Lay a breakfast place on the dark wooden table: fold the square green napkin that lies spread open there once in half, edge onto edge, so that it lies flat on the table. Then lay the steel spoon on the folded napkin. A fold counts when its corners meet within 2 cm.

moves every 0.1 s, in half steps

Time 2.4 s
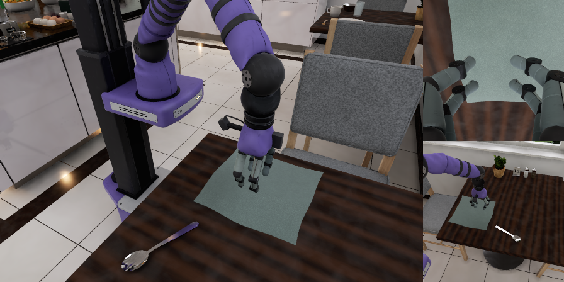C536 R523619367500600501549499587043t518470646i518530647m482530647r482470646e491512432

R480550445
R483544455
R488534466
R495520481
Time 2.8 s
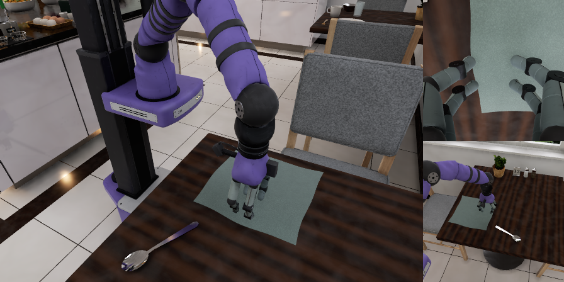C536 R520627359500600501549499587043t518470646i518530647m482530647r482470646e491522423

hold
hold
hold
hold
R497500497
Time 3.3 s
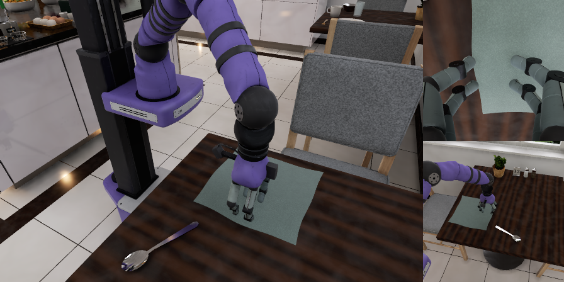C536 R520628358500600500549500587043t518470646i518530647m482530647r482470646e491522423

R496504493
R496506493
R496506493498502501500
R496506493
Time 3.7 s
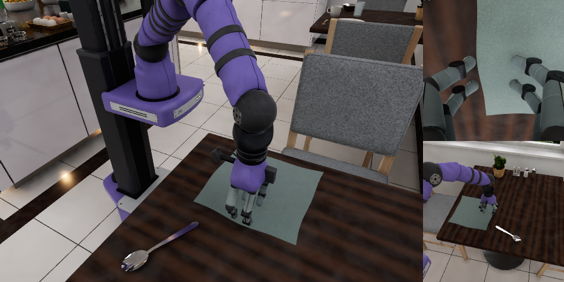C536 R519629356500600499550501587043t518470646i518530647m482530647r482470646e491523422

R496508495
R498508494
R499508496
R498510499
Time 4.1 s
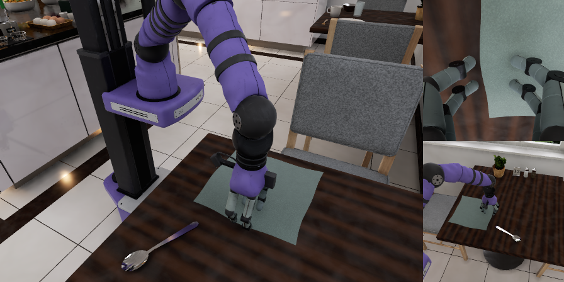C536 R519631354500600499550501587043t518470646i518530647m482530647r482470646e491525420

R499510502
R497510505
R498512501
R497510497
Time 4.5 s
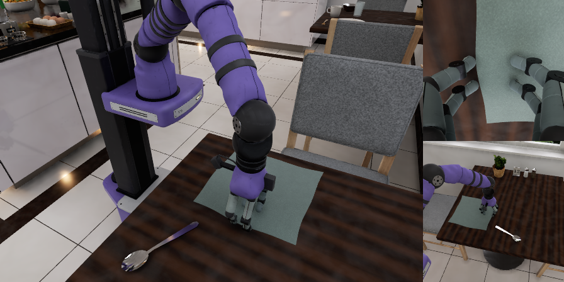C536 R519634355500600500550501587044t518470646i518530647m482530647r482470646e491526420

R497508497
R497512497
R500500500
hold
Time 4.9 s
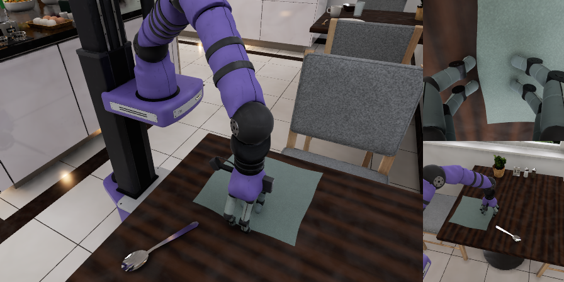C536 R519634355500600500550500587044t518470646i518530647m482530647r482470646e491527419

hold
hold
hold
R504500501
hold
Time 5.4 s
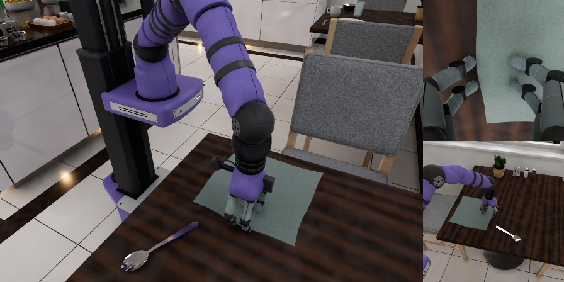C536 R519634355500600500550500587044t518470646i518530647m482530647r482470646e491527419

R500502500
R498504501
R500506500
hold
R498506501m500501500
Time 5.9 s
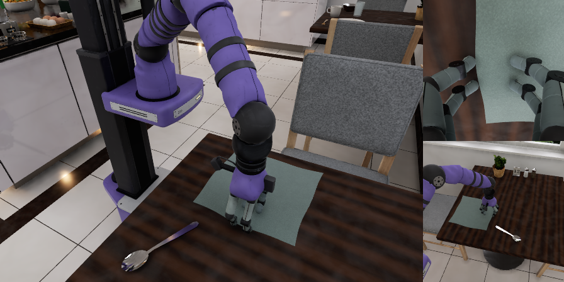C536 R519634355500600500550500587043t518470646i518529646m482529646r482470646e491527419

Ri500501500
R498506501500500500500
hold
Rt500501500m500500501
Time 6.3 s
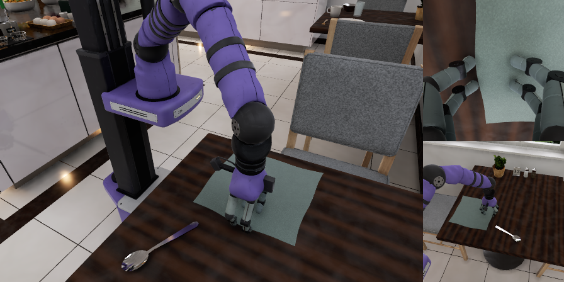C536 R519634355501600500550500587043t518470646i518529646m482529646r482470646e491527419

Rt500505500i500496500m500496500r500504500
hold
Rt500505500m500496500r500504500
Rt500505500i500496500m500496500r500504500
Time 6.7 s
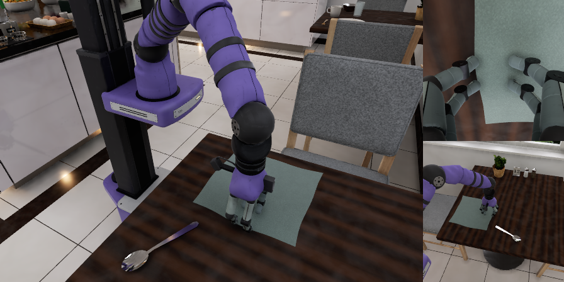C536 R519634355501600500550500587036t518475646i518527646m482527646r482474646e491527419

Rt500505500r500504500
R499506498t500505500m500496500r500504500
R500508500t500505500i500497501m500496501r500504501
Rt500505500i500497501r500504500
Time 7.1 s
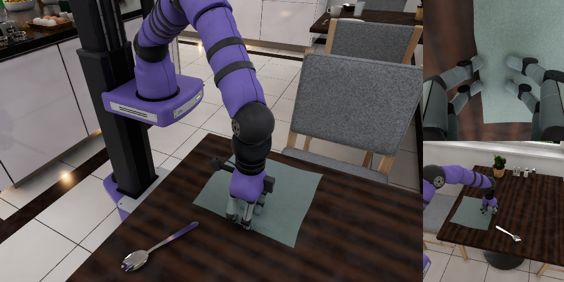C536 R519634355500600500550500587029t518480647i518524646m482524646r482478646e491527419

R498508501t500505500i500496501m500496501r500505500
Rt500505500i500496500m500495500r500505500
R498508499t500505500i500495500m500495500r500505500
Rt500505500m500495500r500505500
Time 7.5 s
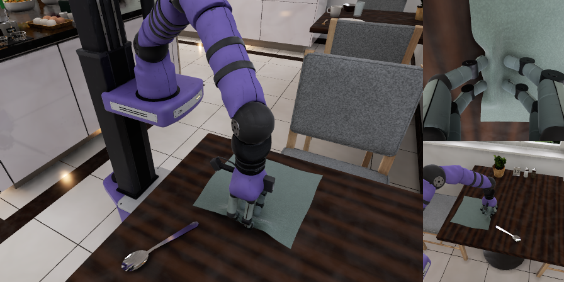C536 R519634355501600500550500587019t518486647i518521646m482520646r482483647e491527419

Rt500505500i500496500m500495500r500505500
Rt500505500i500496500m500495500r500505500
R498506501t500505500i500496500m500495500r500505500
Rt500505500i500496500m500496500r500505500
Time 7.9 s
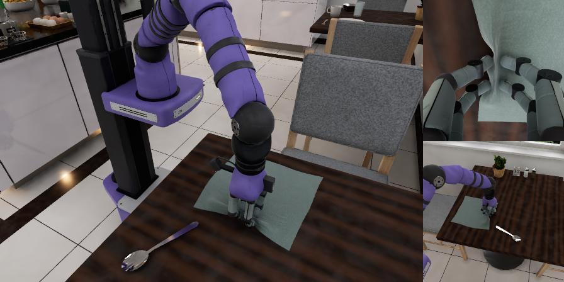C536 R519634355501600500550500587008t518493646i518517646m482515646r482488647e491527419

R498508501t500505500i500496500m500496500r500505500
Rt500505500i500496500m500496500r500505500
Rm500496500r500505500
Ri500496500m500496500r500505500
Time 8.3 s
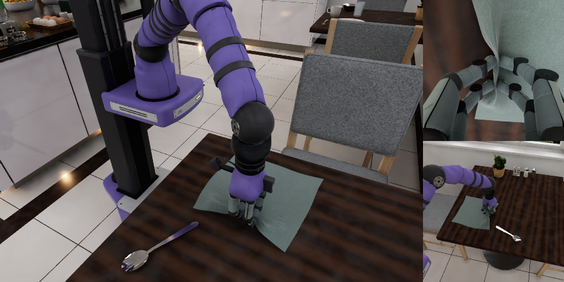C536 R519634355500600499550501587001t518497647i518514647m482511647r482494647e491527419

Ri500495500m500495500r500506500
Rm500494500
Rt500505498i500495498m500495498r500506497
R501510502t500516492i500480491m500480490r500521488
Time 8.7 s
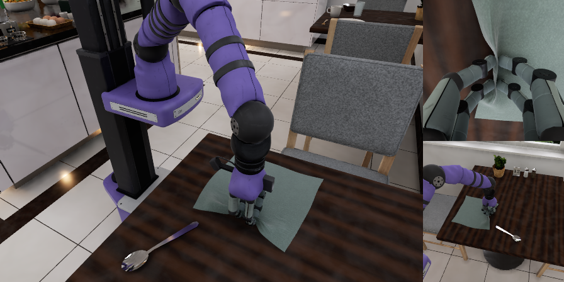C536 R519634355501600499550500587000t518497648i518513647m482510647r482495648e491526419

R501508502t500525485i500468481m500467480r500534477
Rt500529481i500461475m500461474r500539471
Rm500462474
Rt500528481
Rr500538472
hold
R500500500
R504494507495500504500
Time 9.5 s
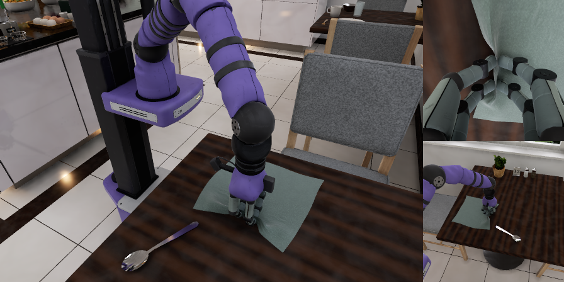C536 R519634355500600500550500587000t518498647i518513647m482509647r482496647e491527419

R509484518488500508500
R513480525482500511500
R515484523477500515500
R515490523473500516500i500462476
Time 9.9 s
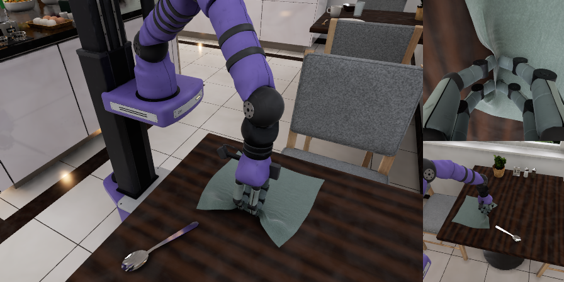C536 R521631359492599487549515586000t518498647i518513647m482510647r482496647e497521429

R515490525471500516500
R513492525471500516500
R515494525470500517500
R518496526470500519500
